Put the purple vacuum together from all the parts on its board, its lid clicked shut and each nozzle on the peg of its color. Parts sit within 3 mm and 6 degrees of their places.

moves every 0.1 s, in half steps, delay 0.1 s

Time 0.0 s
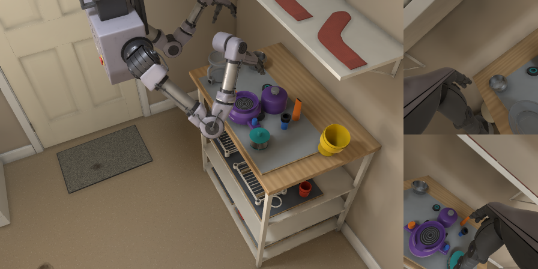C549 R534775575500600500592500540096t515488623i526605624m505606625r484606622l460602603e498785512 L517788699500600500408500460096t515512623i526395624m505394625r484394622l460398603e450796655

hold
B500500497
B500501490
B499501481
B498501471
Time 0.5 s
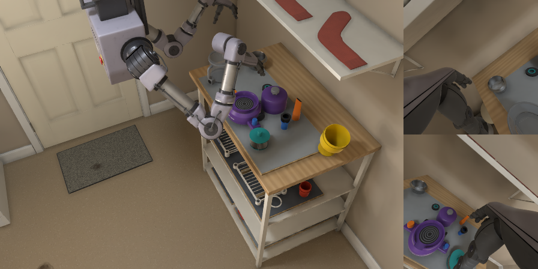C549 R534775573500600500593500538096t515488623i526605624m505606625r484606622l460602603e497785511 L519788697500600500407500462096t515512623i526395624m505394625r484394622l460398603e451796654

B498502461
B498503452
B498503445
B497503438
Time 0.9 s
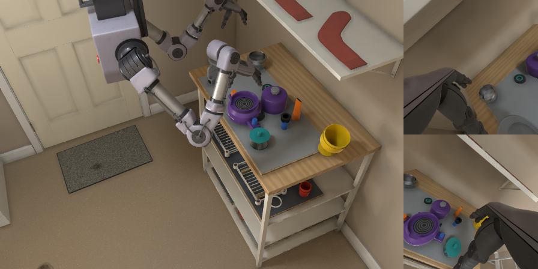C549 R530775557500600500597500526096t515488623i526605624m505606625r484606622l460602603e486785502 L530788683500600500403500474096t515512623i526395624m505394625r484394622l460398603e457796649

B497504431
B497504427
B496504425
B496504421
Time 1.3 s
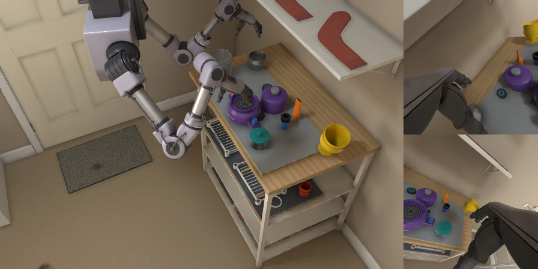C549 R520775536500600500600500508096t515488623i526605624m505606625r484606622l460602603e465785488 L543788659500600500400500492096t515512623i526395624m505394625r484394622l460398603e466796639

B496504420
B497505418
B497505422
B497504425
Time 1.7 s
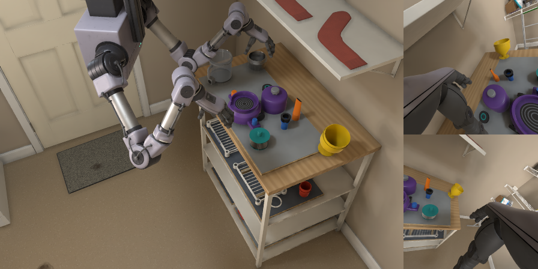C549 R499775508500600500598500481096t515488623i526605624m505606625r484606622l460602603e436785478 L554788621500600500402500519096t515512623i526395624m505394625r484394622l460398603e474796624

B497503427
B497503434
B497503439
B497503445
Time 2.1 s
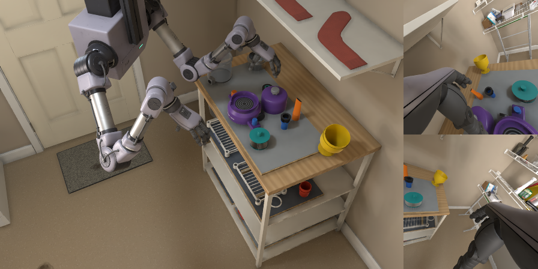C549 R477775491500600500592500460096t515488623i526605624m505606625r484606622l460602603e409785475 L555788589500600500408500540096t515512623i526395624m505394625r484394622l460398603e478796609

B498503452
B498502461
B498502470
B499501480
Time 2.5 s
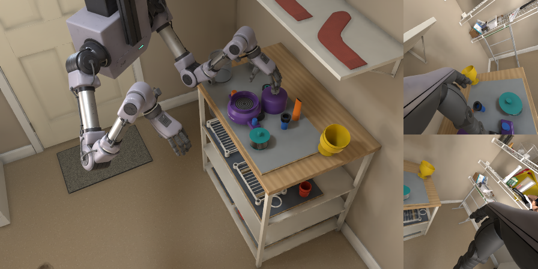C549 R462775483500600500586500448096t515488623i526605624m505606625r484606622l460602603e391785477 L553788569500600500414500552096t515512623i526395624m505394625r484394622l460398603e478796599

B500501490
hold
hold
hold
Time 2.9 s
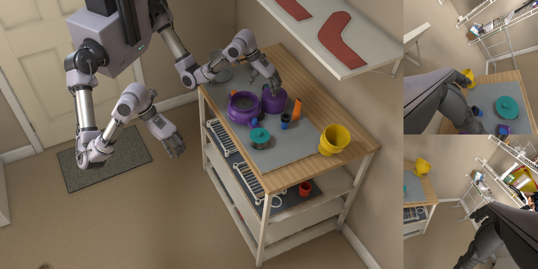C549 R459775482500600500584500446096t515488623i526605624m505606625r484606622l460602603e386785478 L552788566500600500416500554096t515512623i526395624m505394625r484394622l460398603e478796596

hold
L511502504496494500500t500498501i500502501m500502500r500502500l500501501
L521508507494486501500t500495501i499505501m500506500r501506500l501504502
L531522509489478501500t500492501i499508501m500509500r501509500l501506503
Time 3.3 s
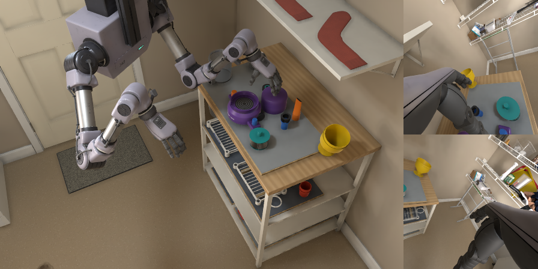C549 R459775482500600500584500446096t515488623i526605624m505606625r484606622l460602603e386785478 L553789566500600498414501551096t515511623i526396625m505395625r484395622l460399604e479796597

L536534509485472501500t500490501i499509500m500510500r501510500l501507503
L535544512482470500500i499510500m500510500r501510500l501506503
L533552513482468500500t500495500i500504500m500505500r500505500l501506503
L529558515482466500500t500496500i500503500m500504500r500504500
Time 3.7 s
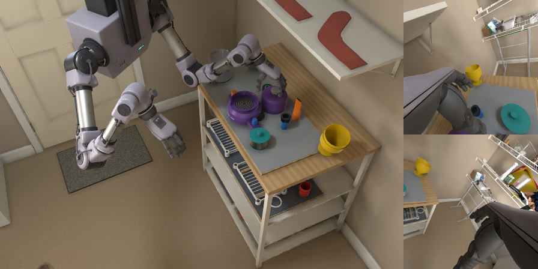C549 R459775482500600500584500446096t515488623i526605624m505606625r484606622l460602603e386785478 L561797568500599487405505532078t515500625i525408626m505407625r485408622l462407607e479799603

L529560513482466500500t500499500i500499500m500501500l500502501
L528562511482466500500t500495500i500503500m500502500l500501500
L526562512482466500500t499500500i500501500
L529564513482466500500t500498500
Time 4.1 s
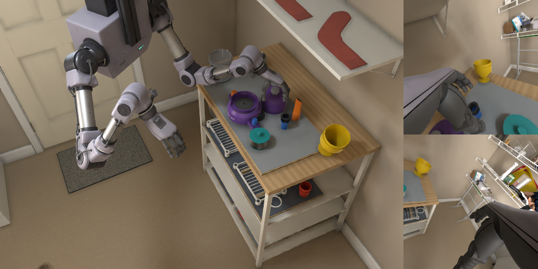C549 R459775482500600500584500446096t515488623i526605624m505606625r484606622l460602603e386785478 L568810570505596474400506506072t515496625i524410626m505410625r485410622l463411609e476804610

L531566514482466500500t500500499
L534564515480466501500
L535566516480468501500
L539560516481470498500t500501500
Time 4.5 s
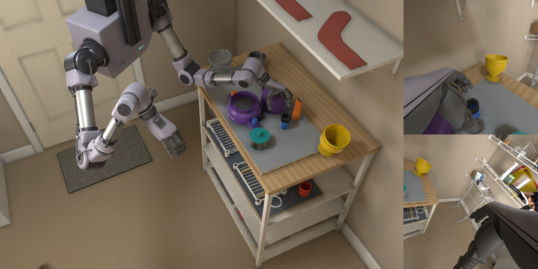C549 R459775482500600500584500446096t515488623i526605624m505606625r484606622l460602603e386785478 L575824573512592463402504480071t515496624i524410626m505410625r485410622l464414610e473807615

L538556515482472500500
L533542513485480501500
L525526510489486501500
L513514505
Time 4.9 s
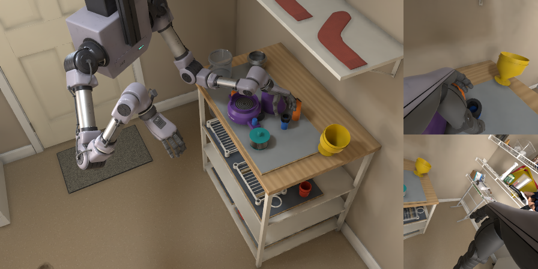C549 R459775482500600500584500446096t515488623i526605624m505606625r484606622l460602603e386785478 L582834575518587455407501464072t515497624i524410626m505410625r485410622l464414610e475807619

L503504501499498498500
hold
hold
L500512500t500496501i500501500m500502500r500502500l500499500
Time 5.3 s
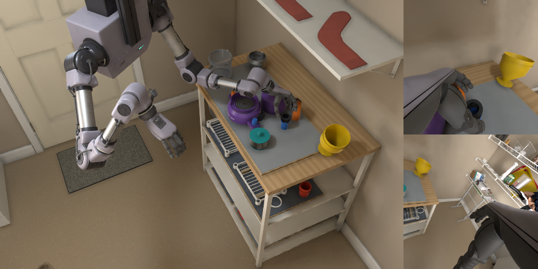C549 R459775482500600500584500446096t515488623i526605624m505606625r484606622l460602603e386785478 L584836576520586453408500460072t515497624i524410626m505410625r485410622l464414610e476807619

L500526500t500493501i500504500m500505500r500505500l501503499
L498540501t500490500i499508500m500508500r501508500l501506499
L500546500t500490500i499510500m500510500r501510500l502508499
L500542500t500490500i499511500m500511500r501511500l502509500
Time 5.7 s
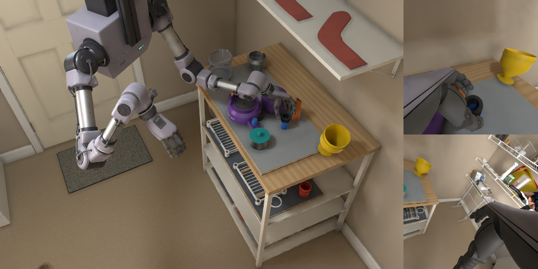C549 R459775482500600500584500446096t515488623i526605624m505606625r484606622l460602603e386785478 L584842576520586453408500461057t515489625i524416626m505417625r486417622l465419609e476808619

L500528500t500490500i499511500m500511500r501511500l502510500
L500514500t500490500i499511500m500511500r501511500l501505500
Lt500497500i499505500m500505500r500505500l501504500
Lt500500499i500501499m500501499r500504500l501504500
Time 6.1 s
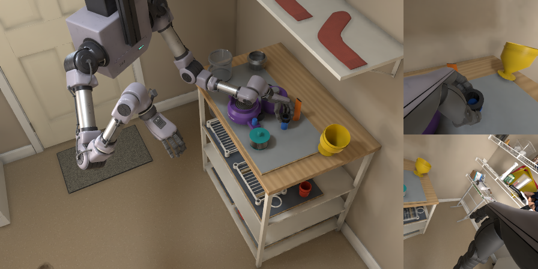C549 R459775482500600500584500446096t515488623i526605624m505606625r484606622l460602603e386785478 L584847576520586453408500461037t515480625i523428626m505428626r487430622l467429609e475808619

Lt500492498i500503499m500501499r500503500
Lt501485497i500506499m500503499
L500502500t501482496i499509498m500505499
hold
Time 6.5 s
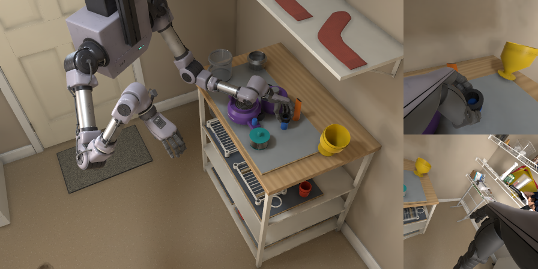C549 R459775482500600500584500446096t515488623i526605624m505606625r484606622l460602603e386785478 L584847576520586453408500461037t515479624i523428625m505427625r487434622l468432609e475808619

Lt501483496i499510498m500507498r500501500l500502500
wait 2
L496482500500502500500
L488462503500504500500
L471442510500514500500
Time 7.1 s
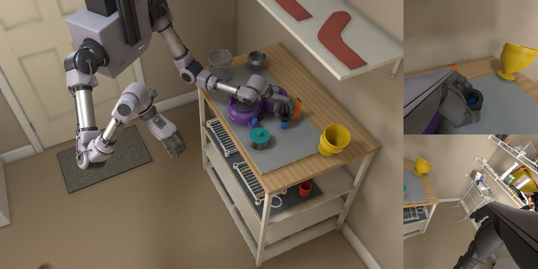C549 R459775482500600500584500446096t515488623i526605624m505606625r484606622l460602603e386785478 L583845576520586453408500461035t515478624i523429625m505427625r488435622l468434609e475808619

L453428514500524500500
L436426516500528500500
L426430512500532500500
L411444501500536500500
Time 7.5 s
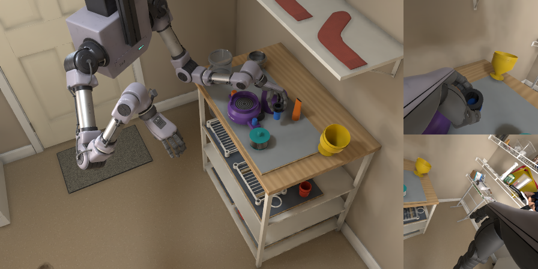C549 R459775482500600500584500446096t515488623i526605624m505606625r484606622l460602603e386785478 L574832578513586451403500474035t515478624i523429625m505427625r488435622l468434609e470811626

L407466492501536502500
L414488484499534503500
L429504482498532501500
L455518484498524501500
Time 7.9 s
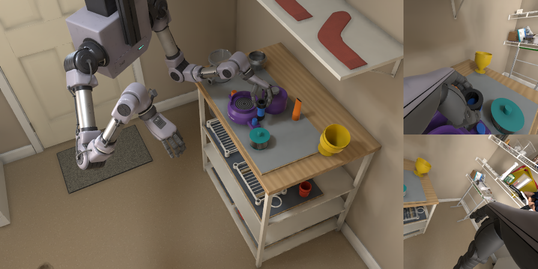C549 R459775482500600500584500446096t515488623i526605624m505606625r484606622l460602603e386785478 L553824577499586450400500502035t515478624i523429625m505427625r488435622l468434609e461815631

L480526490500514500500
L496518495500506500500
L499508498
hold
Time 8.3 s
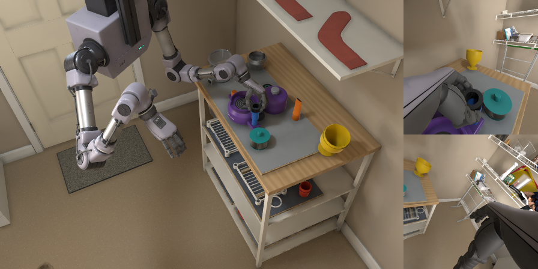C549 R459775482500600500584500446096t515488623i526605624m505606625r484606622l460602603e386785478 L548828575495586450401501512035t515478624i523429625m505427625r488435622l468434609e456817633

hold
L500504500503500501500
L500508500505500502500
L500514500
L500520500
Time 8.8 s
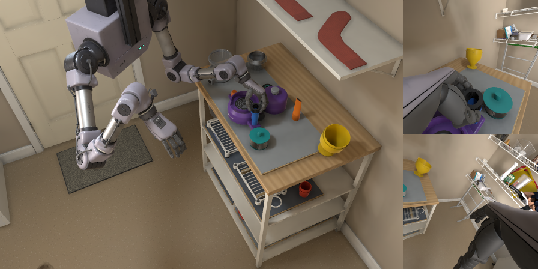C549 R459775482500600500584500446096t515488623i526605624m505606625r484606622l460602603e386785478 L548829575494587452401500512035t515478624i523429625m505427625r488435622l468434609e456816632

L500524500
L500526500
L500524500
L500522500
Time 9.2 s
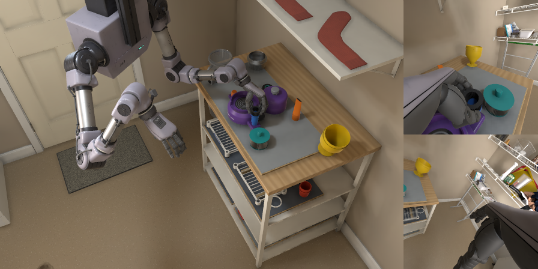C549 R459775482500600500584500446096t515488623i526605624m505606625r484606622l460602603e386785478 L548833575494587452401499512035t515478624i523429625m505427625r488435622l468434609e455817633

L500516500
L500512500
L500508500
hold
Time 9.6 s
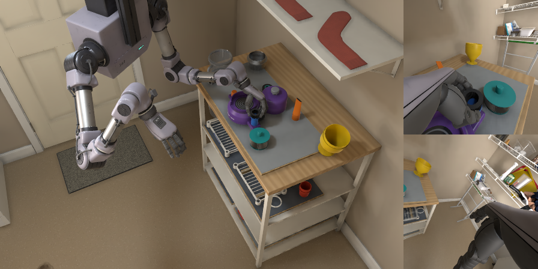C549 R459775482500600500584500446096t515488623i526605624m505606625r484606622l460602603e386785478 L548838575494587452401499512035t515478624i523429625m505427625r488435622l468434609e454817633

hold
L500500500t501492499i500505499m500504499
Lt499500500i500501500m500501500
Lt500501500i500499500m500499500r500499500l500499500
L500496500
L500482500t500500499i500499500m500498500r500498500l500498500
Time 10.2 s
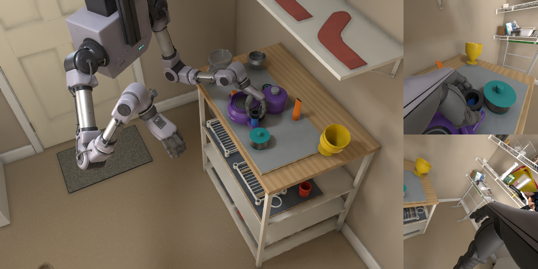C549 R459775482500600500584500446096t515488623i526605624m505606625r484606622l460602603e386785478 L548838575494587452401499512038t515481624i523428626m505427625r488435622l468434609e454817633

L500464500i500499500r500498500l500498500
L505446502500494500500t500504500i501494500m500495500r500495500l499495500
L512434507500486500500t500508501i501491500m500492500r499490500l498489500
L521446512499476498500t500509501i501491500m500491500r499489500l497485500
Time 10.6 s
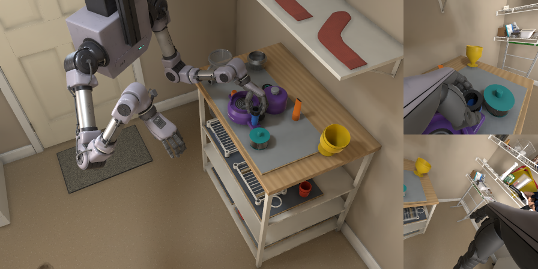C549 R459775482500600500584500446096t515488623i526605624m505606625r484606622l460602603e386785478 L548831575495587452400499510042t515482624i523426626m505424625r487432622l467431609e456817632

L529466515499468498500m500495500r499488500
L539476516500466500500l499494500
L546480517500464500500
L554480520499464498500
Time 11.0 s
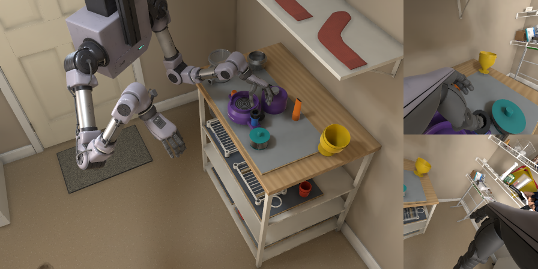C549 R459775482500600500584500446096t515488623i526605624m505606625r484606622l460602603e386785478 L554823578504587451400500492058t515490625i524417626m505416625r486419622l464417609e459815627

L554482518499466498500r500499500
L556482519499464498500
L559482520499464498500
L561486519499466498500
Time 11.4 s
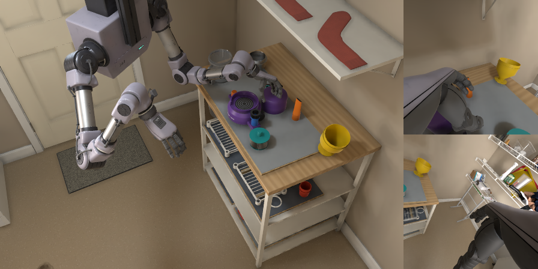C549 R459775482500600500584500446096t515488623i526605624m505606625r484606622l460602603e386785478 L568818583519587454407500462059t514491625i524417626m505416625r486416622l464416610e467812623

L562488517499466498500
L561492515499464498500
L559498516499464498500
L558506514499464498500
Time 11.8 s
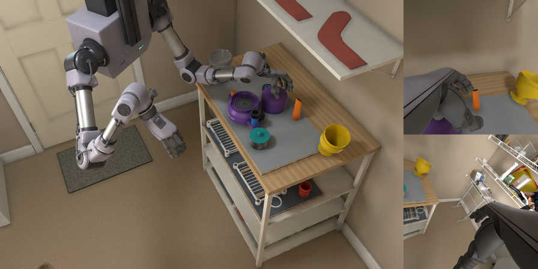C549 R459775482500600500584500446096t515488623i526605624m505606625r484606622l460602603e386785478 L582815587531586459421500439059t514491625i524417626m505416625r486416622l464416610e477807619

L557512512499464498500
L553520508499466498500
L545526505499470498500
L532524502499478498500
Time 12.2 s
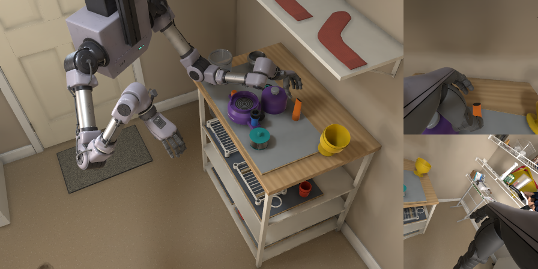C549 R459775482500600500584500446096t515488623i526605624m505606625r484606622l460602603e386785478 L593817589541585467437500422059t514491625i524417626m505416625r486416622l464416610e486800614

L521520501500486500500
L510510502500494500500
L503502501
hold
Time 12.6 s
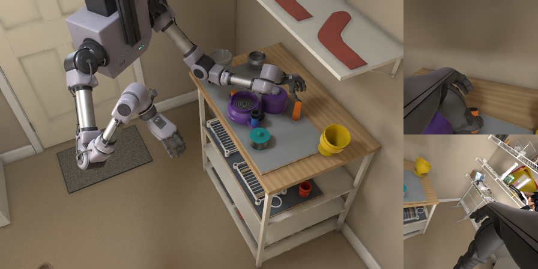C549 R459775482500600500584500446096t515488623i526605624m505606625r484606622l460602603e386785478 L600822590546585473449500414059t514491625i524417626m505416625r486416622l464416610e490796611

hold
L500520500t501497500i500503500m500504500r500503500l501503500
L500540500t501496500i500505500m500505500r500505500l501504500
L498556501t500496500m500505500l501504500
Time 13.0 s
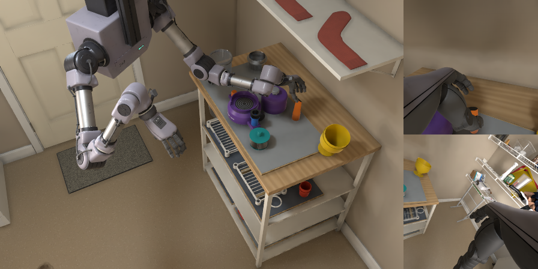C549 R459775482500600500584500446096t515488623i526605624m505606625r484606622l460602603e386785478 L600825590546585473449500414056t515489625i524418626m505418625r486417622l465418610e490796611

L498562501t500496500i500505500m500505500r500505500l501504500
L498558501t500496500i500505500m500505500r500505500l501504500
L500542500t500496500i499505500m500505500r500505500l501504500
L500524500t500496500i499506500m500505500r500505500l501504500
